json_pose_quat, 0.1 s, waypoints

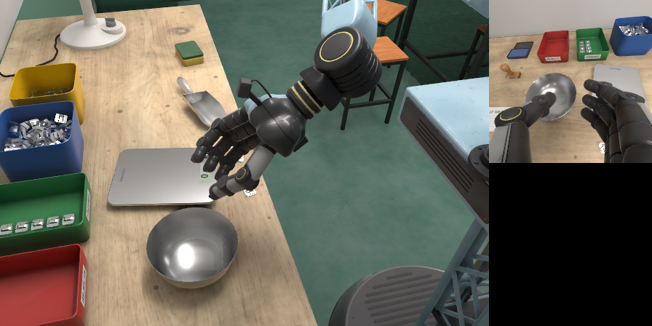R 84 615 145, -6 78 -63, 99 -2 -12, 48, tips 0 -39 176, 30 32 178, 0 32 178, -30 32 178. Camera -436 686 653, 72 -16 -68, -22 -98 0
{"arm": {"position": [0.084, 0.615, 0.145], "rotation": [0.339, -0.662, -0.613, -0.267], "gripper": 0.048, "thumb": [0.000, -0.039, 0.176], "index": [0.030, 0.032, 0.178], "middle": [0.000, 0.032, 0.178], "ring": [-0.030, 0.032, 0.178]}}

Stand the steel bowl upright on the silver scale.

{"arm": {"position": [0.089, 0.624, 0.136], "rotation": [0.313, -0.697, -0.581, -0.279], "gripper": 0.042, "thumb": [0.000, -0.035, 0.176]}}
